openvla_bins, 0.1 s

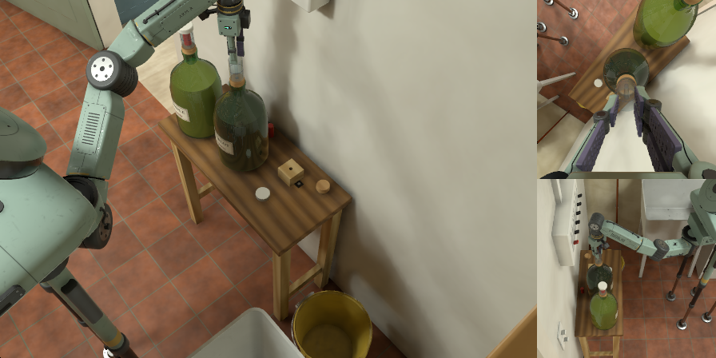R -91 -338 1374, 2 57 82, 15 -81 56, 22. Base. Camera 1365, -1 -58 -82

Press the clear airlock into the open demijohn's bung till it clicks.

128 127 127 128 128 128 47 128 128 128
